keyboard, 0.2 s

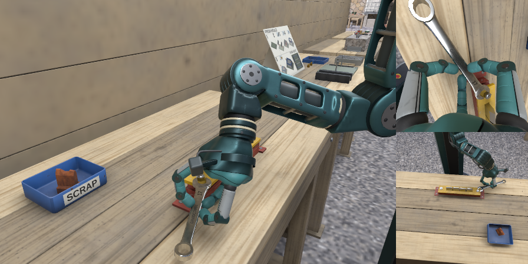R 4 343 435, -41 91 1, -30 -15 94, 18, tips 0 -16 135, 18 10 138, -13 7 134. Base. Camera 389, 0 40 92, 100 -1 0

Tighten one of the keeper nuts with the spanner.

> w3 x15
